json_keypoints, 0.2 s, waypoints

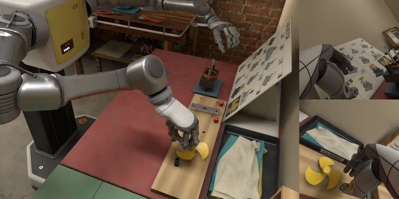R 667 -258 101, 0 1 -100, 98 -19 0, 24, tips 15 30 134, 26 70 136, 7 71 136, -11 44 71. L 690 325 120, 45 -58 -69, -54 43 -72, 39, tips 14 -23 134, 25 -79 136, 7 -79 135, -11 -80 132. Base. Camera 785 -778 677, -30 72 -63, 92 39 1
{"right": {"points": [667.3, -259.1, 220.7, 645.5, -254.2, 100.7, 689.0, -262.6, 100.7], "thumb": [15.2, 30.2, 134.4], "index": [25.9, 70.5, 135.5], "middle": [6.8, 70.9, 135.7], "ring": [-10.7, 43.5, 71.2]}, "left": {"points": [636.3, 393.9, 201.9, 673.5, 337.8, 98.3, 705.9, 312.0, 140.9], "thumb": [14.1, -23.1, 134.2], "index": [25.1, -78.9, 135.6], "middle": [6.8, -78.6, 135.3], "ring": [-11.3, -79.6, 131.6]}, "base": [0.0, 0.0, 0.000]}

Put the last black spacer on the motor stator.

{"right": {"points": [667.4, -274.3, 205.9, 646.0, -270.1, 85.8, 689.3, -279.2, 85.9], "thumb": [15.1, 30.6, 134.5], "middle": [6.7, 70.5, 135.7], "ring": [-10.7, 43.5, 71.3]}, "left": {"points": [636.4, 394.1, 201.7, 673.6, 337.9, 98.1, 705.9, 312.2, 140.7], "thumb": [14.4, -23.4, 134.2], "middle": [6.7, -78.8, 135.3]}, "base": [0.0, 0.1, 0.000]}
